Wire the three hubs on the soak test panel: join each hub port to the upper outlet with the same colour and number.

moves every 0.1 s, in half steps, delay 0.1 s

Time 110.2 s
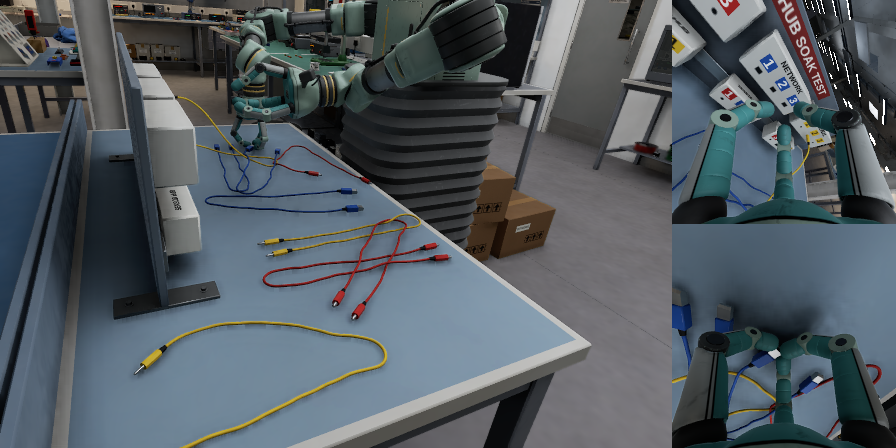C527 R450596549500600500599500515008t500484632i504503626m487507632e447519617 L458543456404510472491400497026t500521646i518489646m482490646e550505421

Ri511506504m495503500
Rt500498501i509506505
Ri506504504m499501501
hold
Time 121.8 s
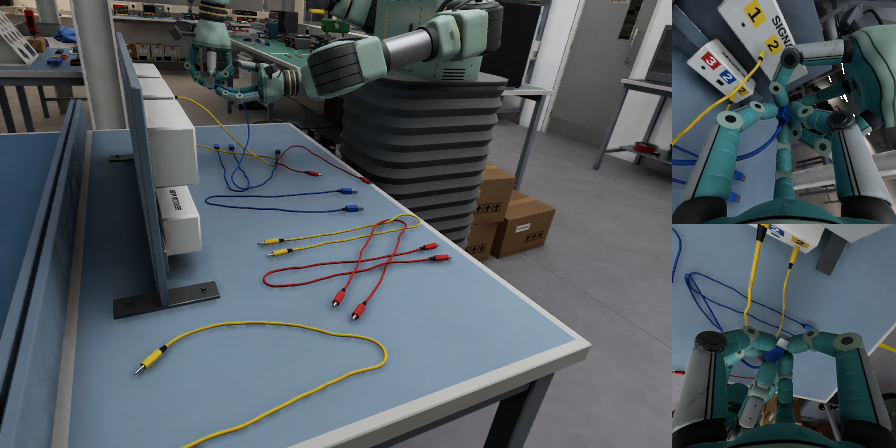C527 R429550516491600498472500596011t500482632i510506631m491508631e450483586 L436548516403508477492400498017t500516646i514492646m485491647e504527463

Lt500496500i496503500m501501499
Lt500496500i501500500
Lt500496500m501501499
Lt500496500
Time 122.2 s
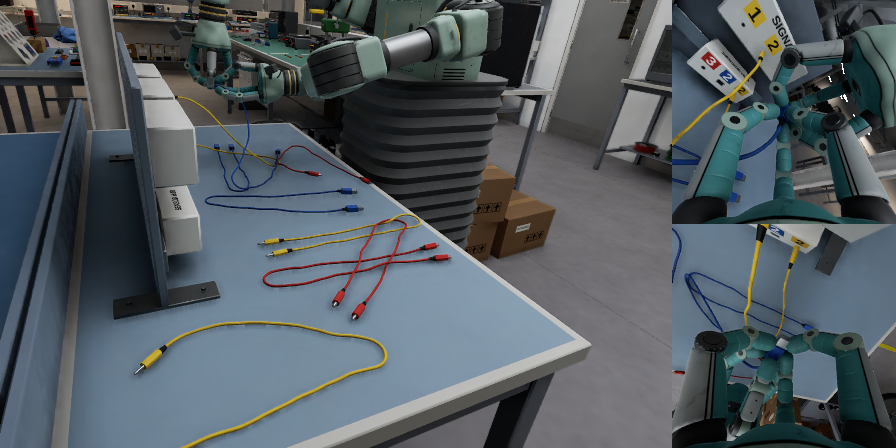C527 R429550516491600498472500596011t500482632i510506631m491508631e450483586 L436548516403508477492400498013t500511646i513493647m485491647e504527463

Lt500499500i499500500
Lt500496498i492504497m508506496
Lt500491495i486508493m515510492
Lt500488492i483510489m519512488
Lt500492496i489506494m513509493
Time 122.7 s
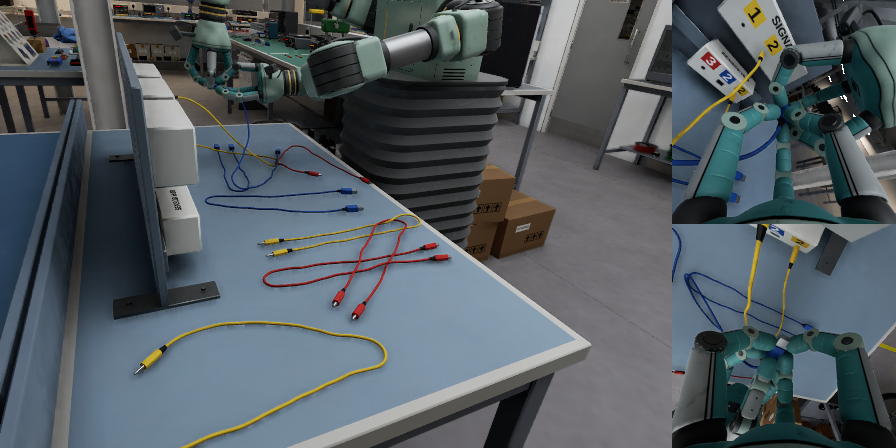C527 R429550516491600498472500596011t500482632i510506631m491508631e450483586 L436548516403508477492400498009t500508646i511494646m486491647e504527463

Lt500493496i489505494
hold
Li489504494
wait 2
Rt500506497i500497499m500497499
Rt500501500i499500500m501500500
Rt500498500i501501500m499501500
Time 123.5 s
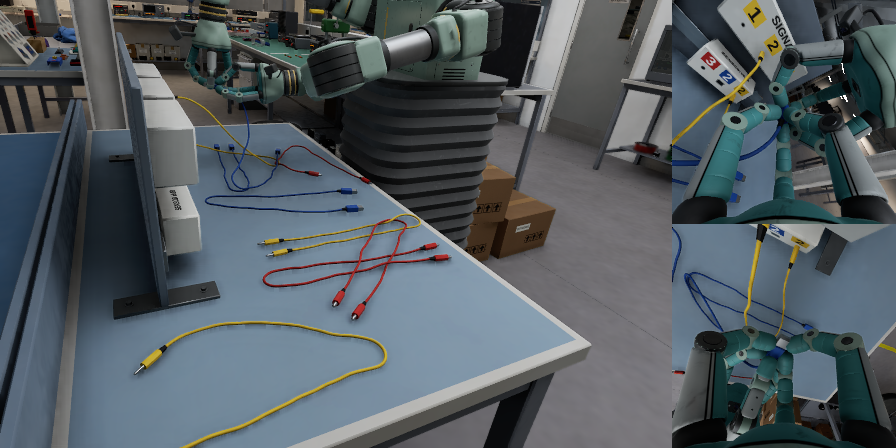C527 R429550516491600498472500596011t500482632i510506631m491508631e450483586 L435548516403508477492400498008t500508645i511494646m486491647e504527463

Rt500497500i503501500m497501500
Rt500496499i505501500m495502500
Ri504501500
Rt500499500m496502501
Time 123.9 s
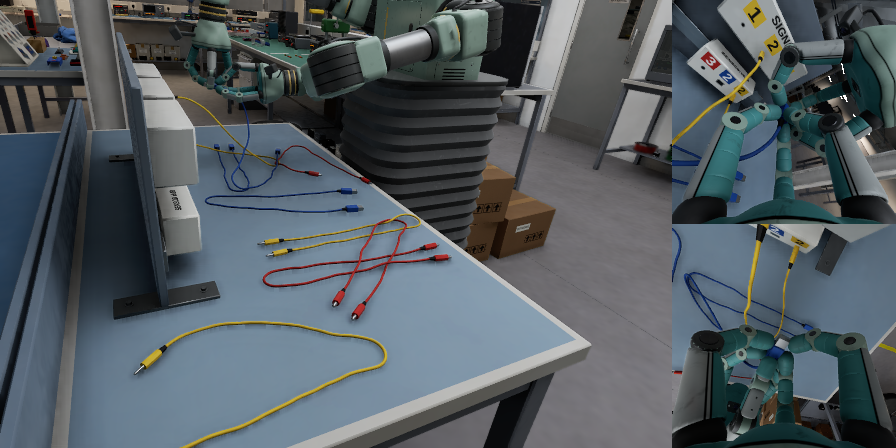C527 R428550516491600498472500596016t500479632i512508631m490508630e450483586 L436548516403508477492400498008t500508645i511494646m486492647e504527463

Rt500501500m496502501
Rt500502500m496502502
hold
R502496501
R499492502
R492486503m496501503
